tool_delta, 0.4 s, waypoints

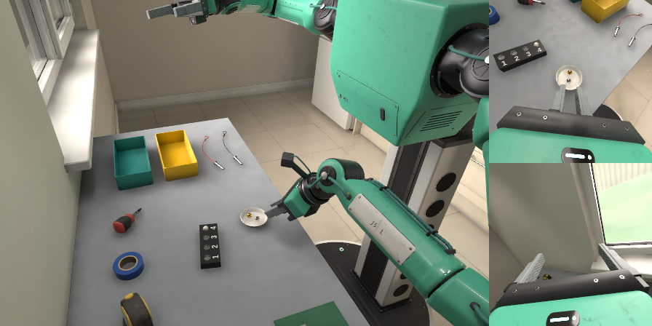R -195 152 891, -68 8 -72, -71 16 69, 110. L 71 543 613, -57 73 37, 53 -1 85, 20. Camera 602, 0 56 83, 100 0 0

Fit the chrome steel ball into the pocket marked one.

R500500500500500500500 L503495554500499501500
